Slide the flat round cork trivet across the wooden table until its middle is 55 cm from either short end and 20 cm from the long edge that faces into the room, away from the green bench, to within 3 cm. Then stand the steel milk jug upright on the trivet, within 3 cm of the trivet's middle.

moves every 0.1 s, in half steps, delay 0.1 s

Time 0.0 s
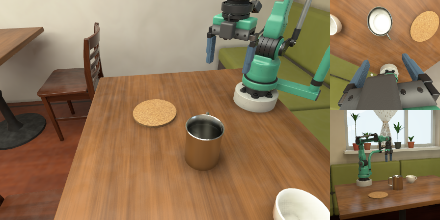C537 R534548357500600500422500563076

hold
R496504506500498500500
R489512514500494500500
R474528530500490500500
R460544547500484500500
R447556562500478500500
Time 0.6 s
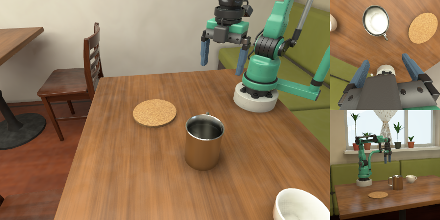C537 R530552361500600500419500559076

R444560568500476500500
R443564571500474500500
R443564571501474502500
R441564572501474502500
R440562570502476499500
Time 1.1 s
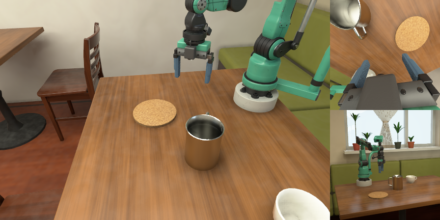C537 R516568379500600499408500540076

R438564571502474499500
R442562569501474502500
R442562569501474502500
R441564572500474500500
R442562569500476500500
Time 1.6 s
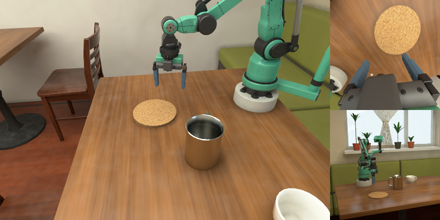C537 R500585397500600500402500518076

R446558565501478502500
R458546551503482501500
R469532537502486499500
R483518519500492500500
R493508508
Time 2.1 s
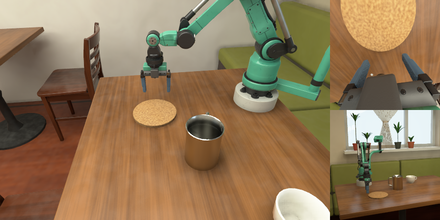C537 R489597410501600500400501502076

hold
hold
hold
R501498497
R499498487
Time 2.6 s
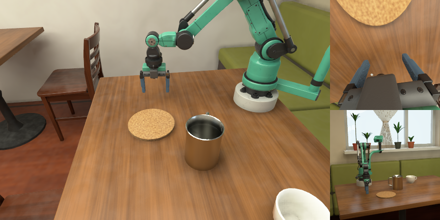C537 R489597411500600500400500501076

R494500474500498500500
R491500451500496500500
R488500437500494500500
R489500443
R491500462500498500500
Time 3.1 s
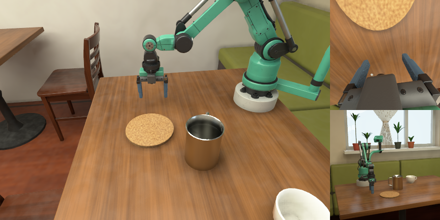C537 R487597400500600500400500498076

R495500480
hold
hold
hold
R497504488500496500500
R492510473
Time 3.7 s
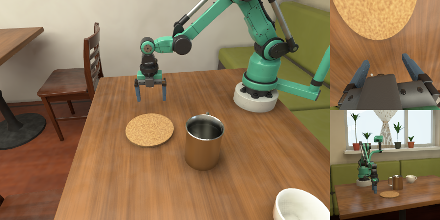C537 R486597397500600500400500498076

R489522463500494500500
R488530461500494500500
R493532475
R497528488
R501518488
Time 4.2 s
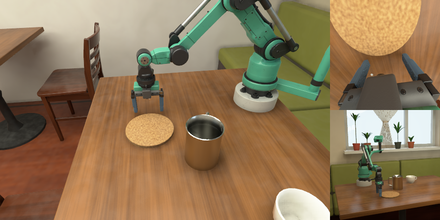C537 R484604389500600500400500493076

R502508475
R503502450
R505500427
R507500406
R506500400
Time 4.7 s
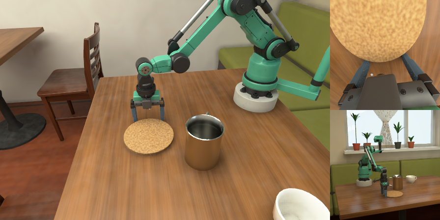C537 R485605377500600500400500493076

R507500397
R506500400
R508500404
R507500415
R503500437
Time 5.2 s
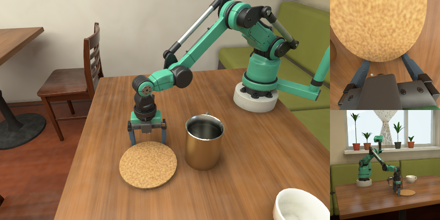C537 R486605351500600501400500493076

R503500459
R502500481
hold
hold
hold
R498486501
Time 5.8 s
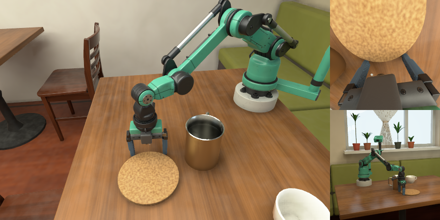C537 R487605344500600500400500493076

R498468501
R499442503
R502420504
R506402504
R517398503500500500468
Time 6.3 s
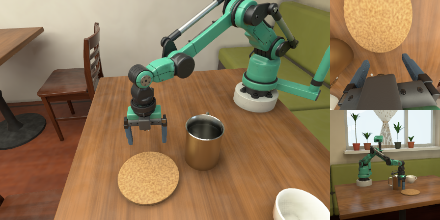C537 R487592345500600500400500493076

R542408500
R567426497
R589454496
R601478495
R608494494
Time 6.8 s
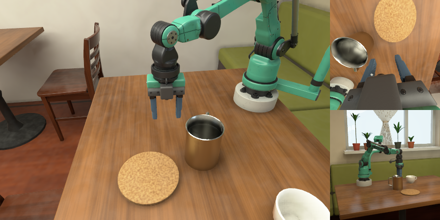C537 R502573344500600500400500493044

R609498493
R603500494
R592500494
R571502496
R545500497
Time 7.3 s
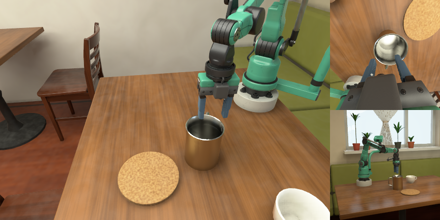C537 R528573343500600500400500493044

R522500499
R506500499
hold
hold
R502516499
R505534497
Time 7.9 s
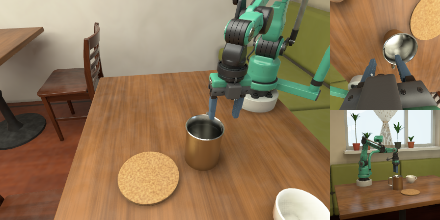C537 R532573342500600500400500493044

R505554497
R502566499
R500560500
R500544500
R500524500
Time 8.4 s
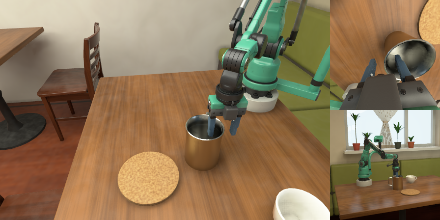C537 R533587342500600500400500493044

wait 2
R500500500500500500460
R500500500500500500460
R500500500500500500460
hold
R500500500500500500477
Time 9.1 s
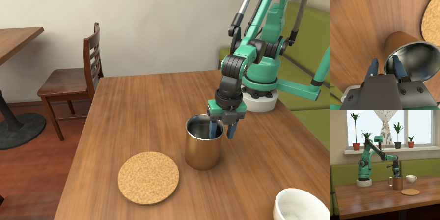C537 R533589342500600500400500493023

hold
hold
hold
R502488499
R499472498499500498500
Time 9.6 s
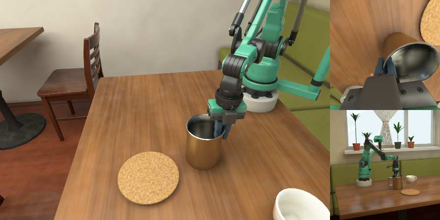C537 R533589342499600500400499493008

R489450496500500500500
R475436490500500504500
R449446475
R421466464499500503500
R404484455
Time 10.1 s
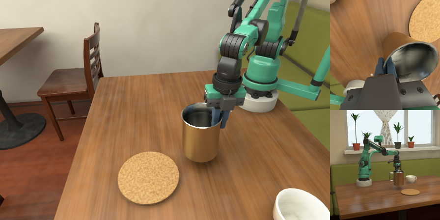C537 R528577339498600500400498493007

R398492453
R400498452
R409498457499500503500
R433498470
R456500481
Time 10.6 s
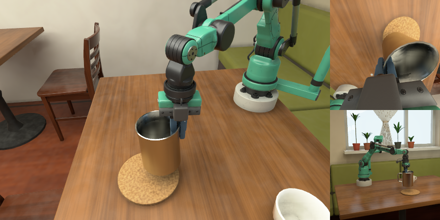C537 R504575328498600500400498493007

R480500490
R493500494501500502500
hold
hold
R500514500
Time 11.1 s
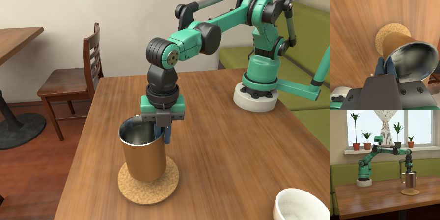C537 R498575325497600500400497493007

R500530500
R500542500
R500544500
R500534500
R500520500
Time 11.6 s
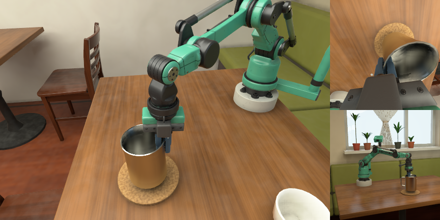C537 R498583325497600500400497493007

R500512500
R500508500
hold
hold
R500504500499500498523
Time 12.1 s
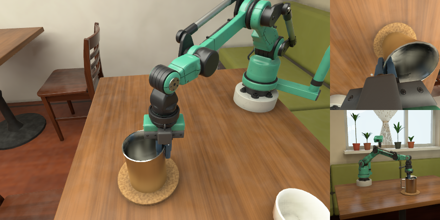C537 R498586325496600500400496493007

hold
hold
hold
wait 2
R500496500500500500540
R500486500500500500540
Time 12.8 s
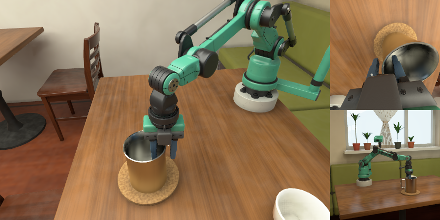C537 R498587325497600500400497493030

R500472500501500497525
R500446500
R504428503500500496500
R515428513
R528438527
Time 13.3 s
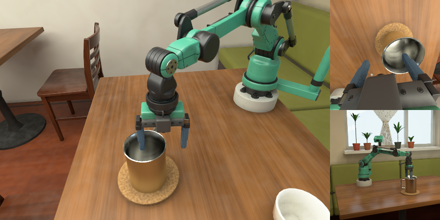C537 R498576325499600500400499493076

R542450542
R551458551
R542470542
R528482527
R513492514501500497500
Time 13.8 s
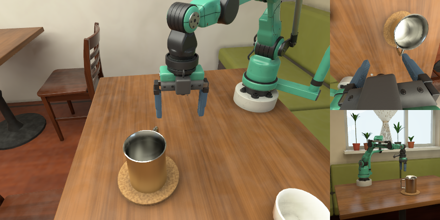C537 R508564335499600500400499493076

hold
hold
R500500500
hold
hold
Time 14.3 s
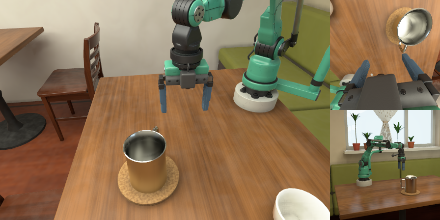C537 R509563337500600500400500493076

hold
hold
hold
hold
hold
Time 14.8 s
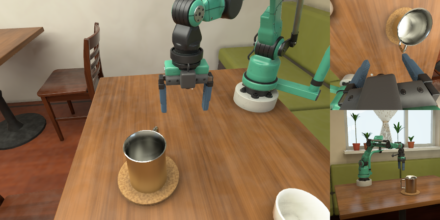C537 R509563337500600500400500493076

done
